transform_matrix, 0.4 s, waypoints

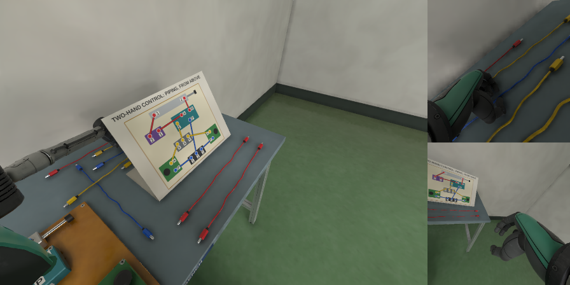R 431 -317 1141, 13 30 -94, 82 50 27, 31, tips 15 24 124, 23 70 125, 6 70 126, -10 40 66, -21 39 60. L 572 570 795, 16 -10 -98, -56 -83 0, 6, tips 17 -32 106, 18 -62 108, 6 -43 74, -10 -40 66, -22 -39 60. Base. Head 18 36. Camera 123 25 1335, 71 24 -66, 30 -95 -3
right matrix: -0.554 0.822 0.133 0.431 0.812 0.500 0.301 -0.317 0.181 0.275 -0.944 1.141; gripper: 0.031; thumb: 0.015 0.024 0.124; index: 0.023 0.070 0.125; middle: 0.006 0.070 0.126; ring: -0.010 0.040 0.066; little: -0.021 0.039 0.060
left matrix: 0.816 -0.556 0.156 0.572 -0.547 -0.831 -0.103 0.570 0.187 -0.001 -0.982 0.795; gripper: 0.006; thumb: 0.017 -0.032 0.106; index: 0.018 -0.062 0.108; middle: 0.006 -0.043 0.074; ring: -0.010 -0.040 0.066; little: -0.022 -0.039 0.060
base: 0.000 0.000 0.000
head: 0.307 0.634

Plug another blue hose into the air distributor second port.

right matrix: -0.554 0.822 0.132 0.431 0.813 0.500 0.300 -0.316 0.180 0.273 -0.945 1.140; thumb: 0.015 0.024 0.125; index: 0.023 0.070 0.126; ring: -0.010 0.041 0.066
left matrix: 0.817 -0.557 0.150 0.572 -0.547 -0.831 -0.105 0.569 0.183 0.003 -0.983 0.793; gripper: 0.000; thumb: 0.017 -0.036 0.106; index: 0.018 -0.057 0.108; ring: -0.010 -0.041 0.065; little: -0.021 -0.040 0.059
